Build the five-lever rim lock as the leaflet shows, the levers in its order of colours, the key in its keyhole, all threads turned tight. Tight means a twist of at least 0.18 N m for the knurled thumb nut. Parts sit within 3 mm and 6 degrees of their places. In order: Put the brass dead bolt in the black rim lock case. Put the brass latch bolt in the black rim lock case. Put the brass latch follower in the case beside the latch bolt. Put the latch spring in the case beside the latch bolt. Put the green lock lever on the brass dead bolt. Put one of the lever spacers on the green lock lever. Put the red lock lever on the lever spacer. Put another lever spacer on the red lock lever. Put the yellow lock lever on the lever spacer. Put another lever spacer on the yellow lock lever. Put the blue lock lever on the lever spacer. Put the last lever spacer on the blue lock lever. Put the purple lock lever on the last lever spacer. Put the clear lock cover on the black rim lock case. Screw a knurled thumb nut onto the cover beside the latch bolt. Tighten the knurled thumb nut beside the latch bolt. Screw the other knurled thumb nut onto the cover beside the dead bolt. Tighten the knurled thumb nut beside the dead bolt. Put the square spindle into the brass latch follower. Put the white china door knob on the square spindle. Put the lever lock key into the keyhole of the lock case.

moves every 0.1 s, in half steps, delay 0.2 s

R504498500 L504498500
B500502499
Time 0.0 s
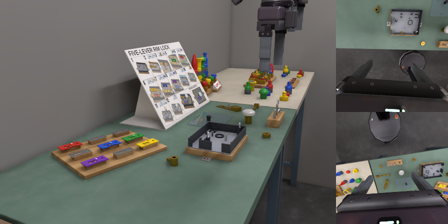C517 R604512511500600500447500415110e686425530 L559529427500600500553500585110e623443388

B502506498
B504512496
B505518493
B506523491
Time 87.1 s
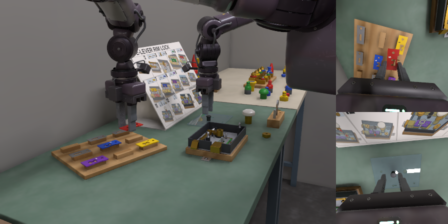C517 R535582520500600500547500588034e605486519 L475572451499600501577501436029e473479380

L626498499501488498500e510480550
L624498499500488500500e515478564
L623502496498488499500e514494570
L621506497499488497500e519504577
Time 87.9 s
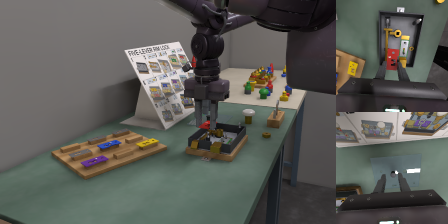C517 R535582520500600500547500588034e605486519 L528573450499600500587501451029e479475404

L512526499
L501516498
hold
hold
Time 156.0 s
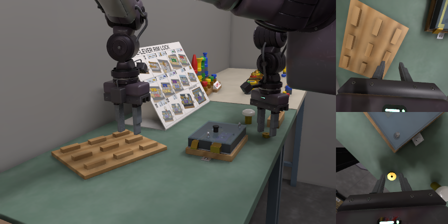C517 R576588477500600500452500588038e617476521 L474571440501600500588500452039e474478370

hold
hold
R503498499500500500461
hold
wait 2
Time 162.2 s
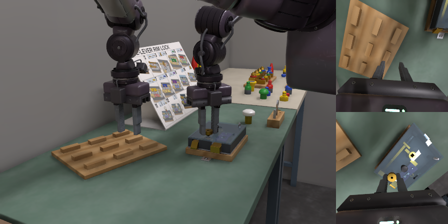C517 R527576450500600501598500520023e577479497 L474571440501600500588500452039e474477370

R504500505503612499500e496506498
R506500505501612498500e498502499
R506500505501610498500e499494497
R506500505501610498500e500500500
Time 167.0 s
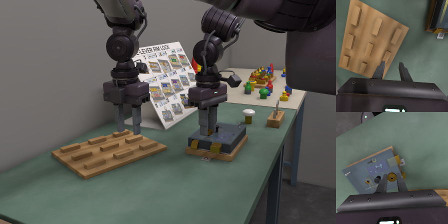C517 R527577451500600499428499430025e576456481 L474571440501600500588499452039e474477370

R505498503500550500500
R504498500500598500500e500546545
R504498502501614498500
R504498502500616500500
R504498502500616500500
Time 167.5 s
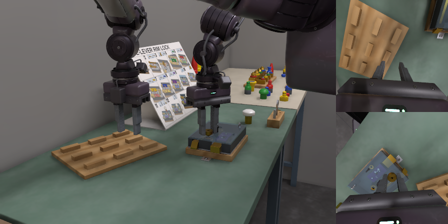C517 R527577451500600499405500470025e576460486 L474570440501600500588500452039e474477370

R504498502500616500500
R504498502500614500500
R504500502500614500500
R504500502500614500500e499530511
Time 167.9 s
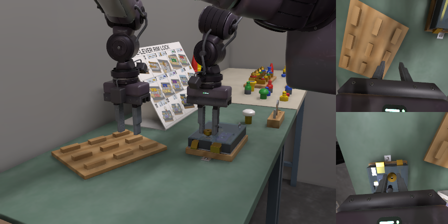C517 R527577451499600499416500555025e577469493 L474571440501600500588500452039e474477370

R503500504500616500500
R503500504500616500500
R503500504500614500500e499526506
R503500504500614500500e496506495
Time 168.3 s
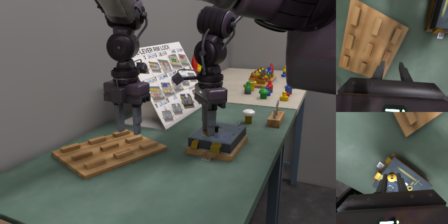C517 R527577450499600500488500599025e578476496 L474570440501600500588500452039e474477370

R503500504500614500500e495500493
R503500504500614500500e495498493
R503500504500614500500e496502495
R504500505500616500500e495500493
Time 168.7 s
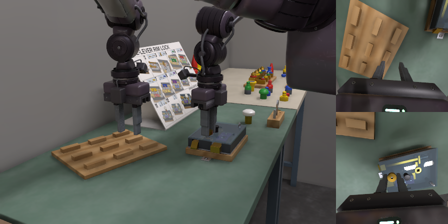C517 R527577450499600500568500573025e577479497 L474571440501600500588500452039e474477370

R504500505501616498500e497498496
R504500505501614498500e495500493
R504500505503614499500e495498493
R504500505503614499500e498502499
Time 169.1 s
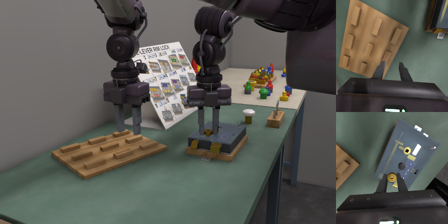C517 R527577450500600500600500494025e577479497 L474571440501600500588500452039e474477370

R504500505501614498500e497498496
R506500505501616498500e497500496
R506500505501616498500e497500496
R507500504501614498500e499510502
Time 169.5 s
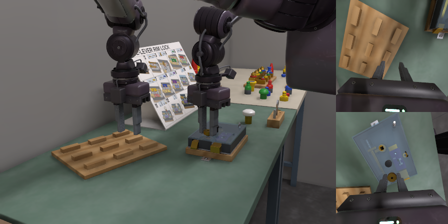C517 R527577450501600500560499420025e577479496 L474571440501600500588500452039e474477370

R505500503500606500510e500522504
R505500503500566500507
R505500503501522498500
hold
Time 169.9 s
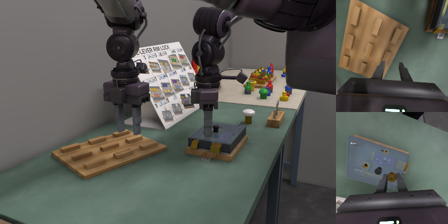C517 R526577450501600499484499401025e577481498 L474571440501600500588499452039e474477370

R503498499500492500500
R503498499500450500500
R503498499500406500500
R504498497500386500500e495464484
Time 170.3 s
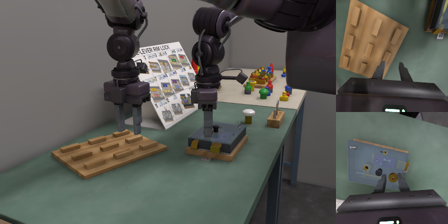C517 R527577451501600499487500401032e577482498 L474571440501600500588500452039e474477370

R503498499499384502500
R503498499500384500500
R503498499500384500500e496462478
R503498499500384500500
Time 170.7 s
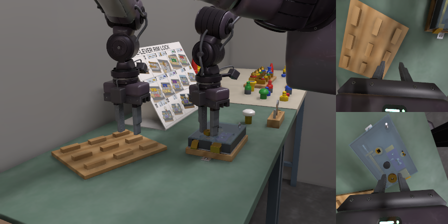C517 R527577451501600500566500425032e577475495 L474571440501600500588500452039e474477370

R502498501500384500500
R502500501499382502500e498464474
R502498501499384502500
R504498500500384500500e499484488
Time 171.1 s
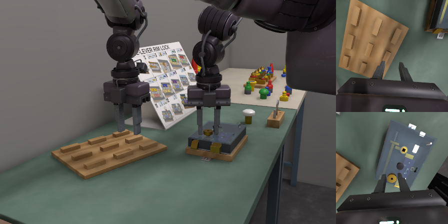C517 R527577451501600501600499504032e576467490 L474571440501600500588500452039e474477370

R504498500500384500500e499504502
R503498499500384500500
R503500499500384500500e498496495
R501498498500384500500e500506504
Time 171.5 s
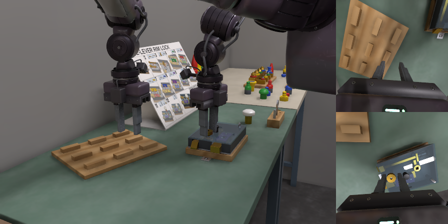C517 R527577451499600501560500580032e576463487 L474571440501600500588500452039e474477370

R503498499500384500500
R502498501499384502500e501496498
R503498499500384500500e500504504
R503500499500384500500e498502499
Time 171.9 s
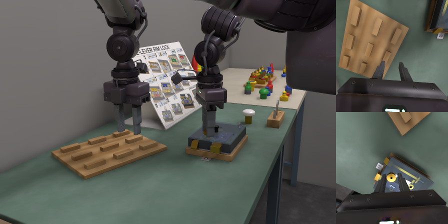C517 R527577451499600500475499597032e576461486 L474571440501600500588499452039e474477370

R503500499500384500500e499500497
R504498500500384500500e499506502
R503498499500382500500e498506504
R503498499500382500500e497506501
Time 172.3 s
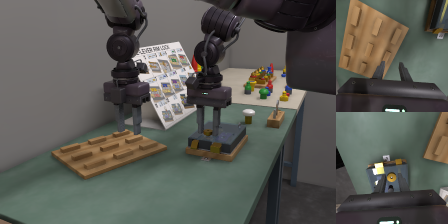C517 R527577451499600499409500542032e576461486 L474571440501600500588500452039e474477370

R504500500500384500500e496500494
R503500499500384500500
R503498499500392500500
R503498499500432500500
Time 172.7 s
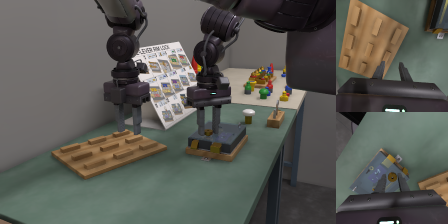C517 R527577451500600499410500456032e576461486 L474571440501600500588499452039e474477370

R503498499500478500468
R504498502500498500500
hold
hold
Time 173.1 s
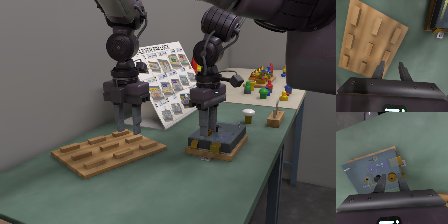C517 R527577451501600499436500423032e576457482 L474570440501600500588500452039e474477370

hold
hold
hold
hold
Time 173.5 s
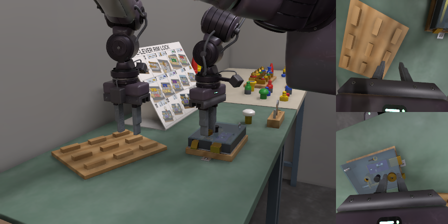C517 R526577451501600499436499423025e576457482 L474571440501600500588499452039e474477370

R506500501500550500500
R506500501500598500500
R506500501500616500500
R504500500500618500500
R504500500500618500500
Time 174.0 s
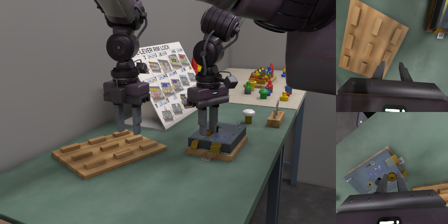C517 R527577451500600499413499451024e576460485 L474571440501600500588500452039e474477370

R504500502500618500500
R504500502500618500500
R504500502500618500500
R504500502500618500500
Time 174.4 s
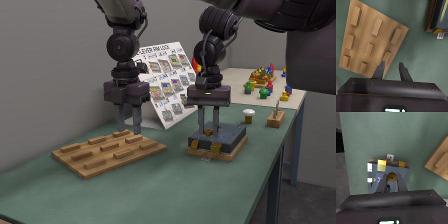C517 R527577451499600499407500537024e577468492 L474570440501600500588500452039e474477370

R502500501500616500500
R503500504500616500500
R503500504500616500500e498520504
R503500504500618500500e496510498
